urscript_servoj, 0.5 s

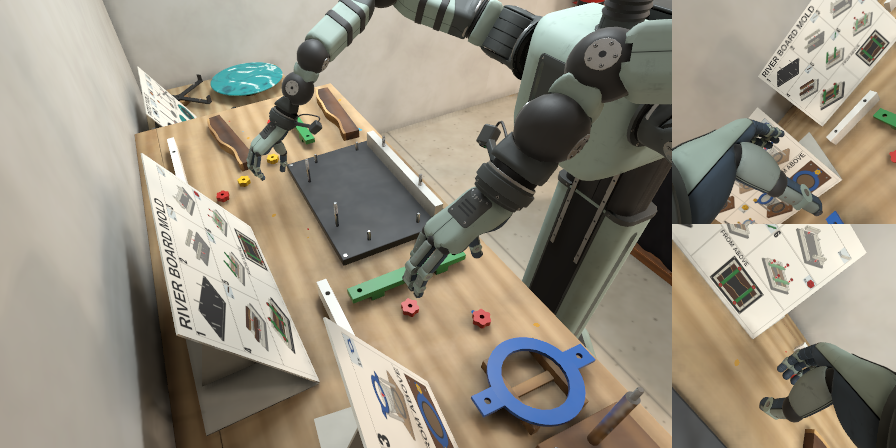R joints 120 46 37 88 30 1 -52, 605 -324 89, 1 0 -100, 100 9 1, 38, tips 12 14 105, 17 65 105, 3 64 106, -11 65 102. L joints 151 40 47 117 58 -4 -18, 497 209 259, 0 0 -100, -100 -1 0, 81, tips 13 10 103, 18 -89 104, 3 -89 105, -11 -90 102. Torso joints 743. Base. Camera 731 496 681, -23 -69 -69, -92 38 -7
servoj([2.0975, 0.8080, 0.6465, 1.5317, 0.5175, 0.0166, -0.9035]) # right
rq_move(135) # right
set_thumb([0.012, 0.014, 0.105]) # right
set_index([0.017, 0.065, 0.105]) # right
set_middle([0.003, 0.064, 0.106]) # right
set_ring([-0.011, 0.065, 0.102]) # right
servoj([2.6375, 0.6911, 0.8138, 2.0463, 1.0093, -0.0750, -0.3100]) # left
rq_move(0) # left
set_thumb([0.013, 0.010, 0.103]) # left
set_index([0.018, -0.089, 0.104]) # left
set_middle([0.003, -0.089, 0.105]) # left
set_ring([-0.011, -0.090, 0.102]) # left
set_torso([0.743])
set_base([0.000, 0.000, 0.0000])

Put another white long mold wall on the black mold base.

servoj([2.1018, 0.8106, 0.6461, 1.5385, 0.5197, 0.0201, -0.9028]) # right
rq_move(136) # right
set_middle([0.003, 0.064, 0.105]) # right
set_ring([-0.010, 0.065, 0.102]) # right
servoj([2.6413, 0.6948, 0.8138, 2.0516, 1.0112, -0.0747, -0.3089]) # left
set_base([0.085, -0.119, 0.0000])
